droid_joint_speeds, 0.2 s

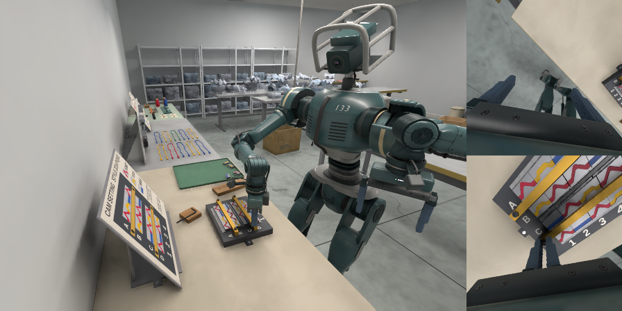R joints 62 7 -73 82 -120 98 106, 449 27 58, 0 0 -100, -60 -80 0, 9. L joints 136 90 -121 133 -80 101 -113, 297 349 232, 0 0 -100, 39 -92 0, 110. Torso joints 420. Base. Camera 839 555 574, -46 -80 -38, -86 50 0

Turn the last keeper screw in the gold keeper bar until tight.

[-0.27, -0.07, 0.36, 0.03, -0.34, 0.22, 2.11, 1.00, 0.00, -0.01, 0.00, 0.00, 0.01, 0.00, 0.00, 0.00, -0.002, 0.000, 0.000, 0.00]
